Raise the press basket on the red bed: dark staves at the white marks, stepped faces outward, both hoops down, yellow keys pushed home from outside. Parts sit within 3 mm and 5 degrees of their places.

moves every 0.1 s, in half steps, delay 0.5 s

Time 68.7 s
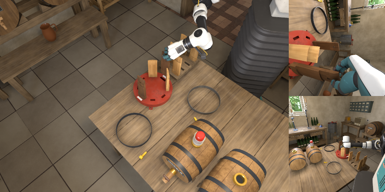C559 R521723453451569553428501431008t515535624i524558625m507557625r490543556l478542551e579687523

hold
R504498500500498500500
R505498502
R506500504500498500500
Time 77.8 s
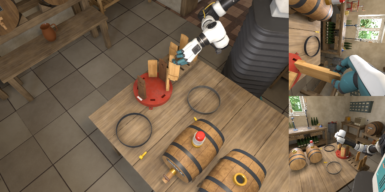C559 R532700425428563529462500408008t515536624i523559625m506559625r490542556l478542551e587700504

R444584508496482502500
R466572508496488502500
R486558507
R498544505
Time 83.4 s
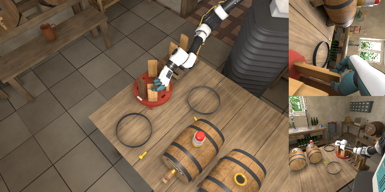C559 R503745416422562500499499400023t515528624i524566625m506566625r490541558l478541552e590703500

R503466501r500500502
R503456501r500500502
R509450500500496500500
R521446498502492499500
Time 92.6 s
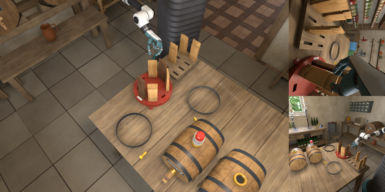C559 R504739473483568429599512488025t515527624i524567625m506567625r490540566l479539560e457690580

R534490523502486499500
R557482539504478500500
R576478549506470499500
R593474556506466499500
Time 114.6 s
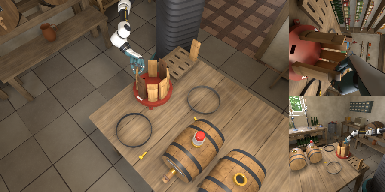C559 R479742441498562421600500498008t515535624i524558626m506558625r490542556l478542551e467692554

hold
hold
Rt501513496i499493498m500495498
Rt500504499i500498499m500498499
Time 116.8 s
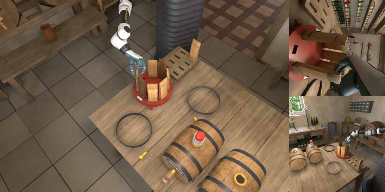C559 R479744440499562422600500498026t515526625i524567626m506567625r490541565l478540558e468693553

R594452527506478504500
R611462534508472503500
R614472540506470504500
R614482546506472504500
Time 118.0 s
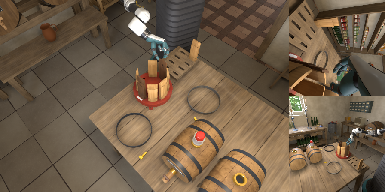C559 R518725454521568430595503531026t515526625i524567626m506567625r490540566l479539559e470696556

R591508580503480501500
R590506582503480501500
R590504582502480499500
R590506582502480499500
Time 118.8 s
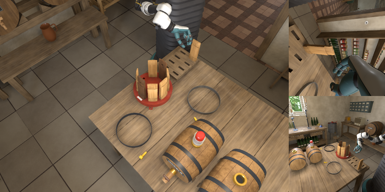C559 R555730481539570440582502557026t515526625i524567626m506567625r490540566l479539559e493716565

R505538506
R500522500
R502508499
hold
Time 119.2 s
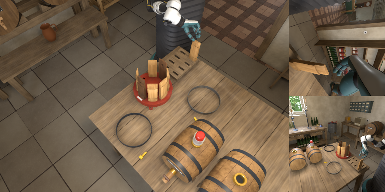C559 R573733498548570447574500568026t515526625i524567626m506567625r490540566l479539559e512724574

hold
hold
hold
hold
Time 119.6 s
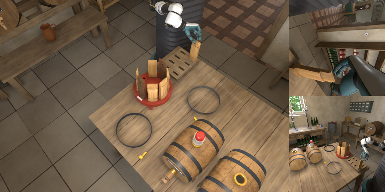C559 R575740500549571449573499569026t515526625i524567626m506567625r490540566l479539559e514725578

hold
R502500499
hold
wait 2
R502510504t500506500i500494500m500495500
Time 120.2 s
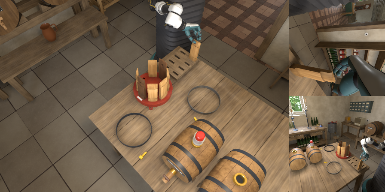C559 R575741500549571449573499569026t515526625i524567626m506567625r490540566l479539559e514725578

R502524504499502503500
R502528504t500505500i500493500m500495500
R503520501t500505500i500493500m500495500
R503510501t500505500i500493500m500495500
Rt500501500i499497500m500495500
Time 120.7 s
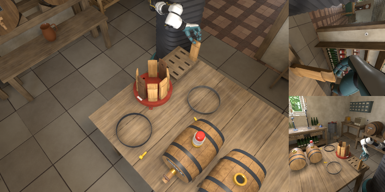C559 R575741500549571449573500569025t515527625i524567626m506567625r490540566l479539559e515725578

Ri499499499
Rt501509497i499494498m500497498r500500499
Rt502517495i499491497m500495497r500500497l500500498
Rt503521493i498489496m499493496l501500497
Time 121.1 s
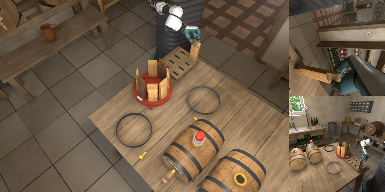C559 R575746500548571448573501568011t515533625i524559626m506560626r490540566l479539559e516725580

R500490500r500500497
R500482500r500500497l501501497
R503468501r500500497
R503460501r500500497l500500498
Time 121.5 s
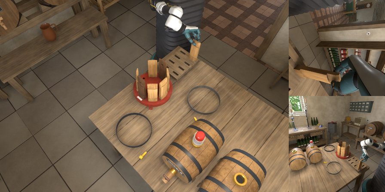C559 R575746500548571448573501568009t515533625i524557626m506558625r490540565l479539559e516725580

R503452501t502519493r500500497l500500498
R498448501500502500500
R480450496500512500500
R458460492501522502500r500501498l500501498
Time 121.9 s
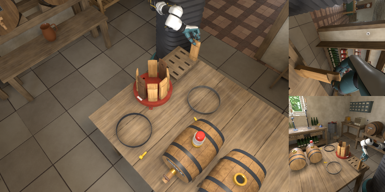C559 R575744500548571448573500568008t515534625i524556626m506557625r490540561l479539555e515725580

R438480488501534502500
R428492485501540502500
R424498482499542503500r499502499l500501499
R424496482498542501500
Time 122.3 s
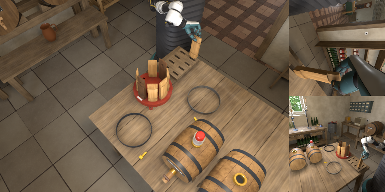C559 R574736500547571448574500567008t514534624i524556626m506558625r491540558l479540553e515725578

R425496479498542501500
R427494478498542501500
R425494475499544503500
R426494472497544504500
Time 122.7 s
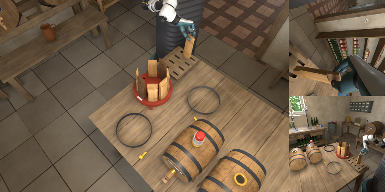C559 R563732497536572440585501552008t514534624i524556626m506558625r491541557l479540551e501723580

R423498471498542505500
R420502473500542504500
R414508476503542505500
R411510478503544505500
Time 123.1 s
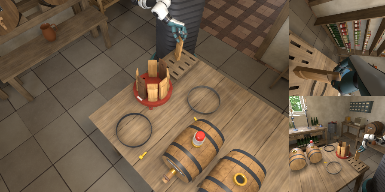C559 R547732492517572433597502526008t514534624i524556626m506558625r490542556l478541551e483717584

R408514477502542508500
R404514474500542509500
R403510468499542507500
R405502458496544506500
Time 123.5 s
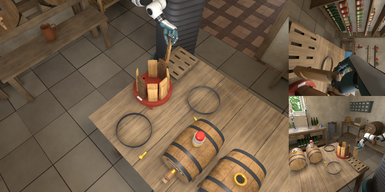C559 R528732486493572431600504494008t514534624i524556626m506558625r490542556l478541551e472710587

R414490440493544504500
R428480427491542500500
R446472415491540496500
R463474411492536493500
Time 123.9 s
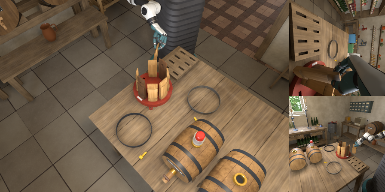C559 R509735482471572437594509466008t514534624i524556626m506558625r490542556l478541551e462702587

R483492421494528492500
R497514441496520493500
R506532468497510495500
R506534490
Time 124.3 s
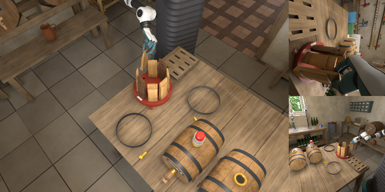C559 R491733470453569445580507441008t514534624i524556626m506558625r490542556l478541551e461700582

R505522502
R504506503
hold
hold
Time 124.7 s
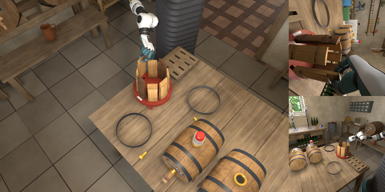C559 R487734456448571452569501427008t514534624i524556626m506558625r490542556l478541551e474708572

hold
hold
R503494501
hold
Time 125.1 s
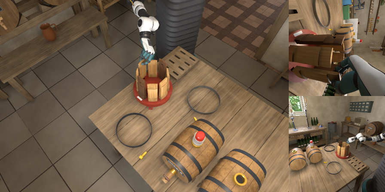C559 R488738455448570451568500427008t514534624i524556626m506558625r490542556l478541551e478711572

hold
hold
R504498503
R505500502500502500500
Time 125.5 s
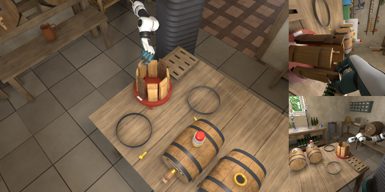C559 R488738455448570451568500427008t514534624i524556626m506558625r490542556l478541551e478711572

R507502501
R506502499500504500500
R504502500
R505504502
R504504503500502500500
R503508501
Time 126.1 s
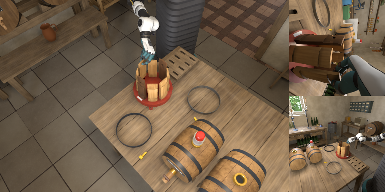C559 R488738455448570451568500427008t514534624i524556626m506558625r490542556l478541551e479712572

R501510502
R501512502
R501508502
R503502501
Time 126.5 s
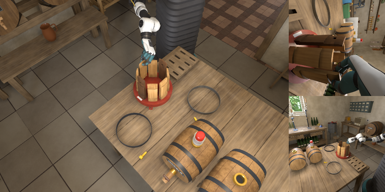C559 R489739455447571453567500426008t514534624i524556626m506558625r490542556l478541551e481713572

hold
hold
hold
R499500503499500498500
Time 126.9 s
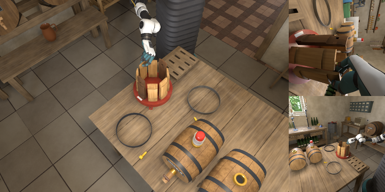C559 R489742455447571453566500425008t514534624i524556626m506558625r490542556l478541551e482714572

R496504504498500496500
R494508505498502496500
R496508504498502496500
hold
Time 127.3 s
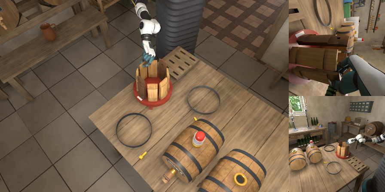C559 R489743455447571453566500425008t514534624i524556626m506558625r490542556l478541551e483714572

hold
hold
Rt502509497i499494498m500496498
Rt499500500i500499500m500499500
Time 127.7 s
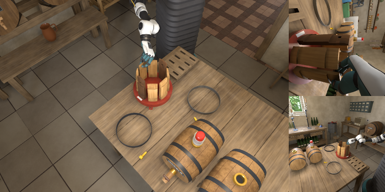C559 R488744456448571453566498425008t514534624i524556626m506558625r490542556l478541551e481714573

Rt500498500i500502500m500502500
Rt500497500i500505500m500505500
R500498500t501493500i501512500m500509500r500499502l500499501
Ri499509500m500507500r500497503l500498505
Rt501497500r500499506
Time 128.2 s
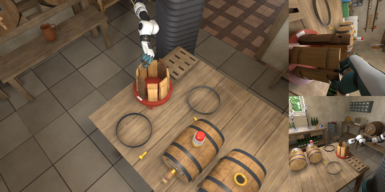C559 R487745456449572453565497424009t514533624i524556626m506558625r490542556l478541551e481714574

R503496501r500500504
Ri500499500r500500503l501500502
Rr500500502l501500502
Ri500499499r500500502
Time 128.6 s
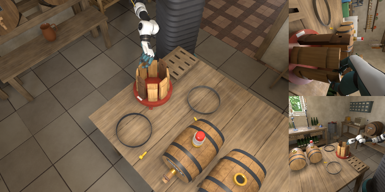C559 R487745456449572453566497425018t514529625i525562626m506563625r490542557l478541551e481714573

Rr500500502l500500502
R503490501r500500502
R503480501r500500502l500500502
R501470502
R501466502
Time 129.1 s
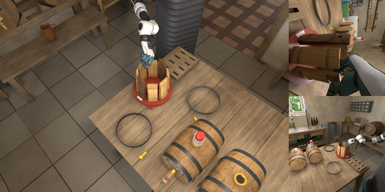C559 R487745456449572453566497424026t515526625i524566626m506567625r490540563l479539557e481714573

R501464502
R503464501
R503470501
R503482501
hold
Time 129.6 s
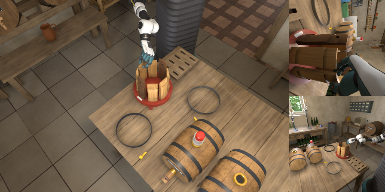C559 R487742456449572453565497424026t515526625i524566625m506567625r490540566l478539559e480713573

hold
hold
Rt500499500i500502501
Rt500491501i500512502m500506501r500500503l501499501
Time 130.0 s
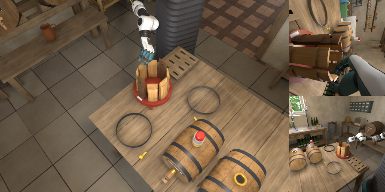C559 R487736456449572453566497425026t515526625i524566625m506567625r490540566l478539560e477711572

Rt500478501i499525502m500519502r499501525l502497513
Rt500469500i498529500m499526502r497526550l499509538
Rt500471497i498525497m498527500r497556550l494540546
Ri498515497m498520498r499558527l491566526
Rm499513498r500540504
Rr500518498l499527493
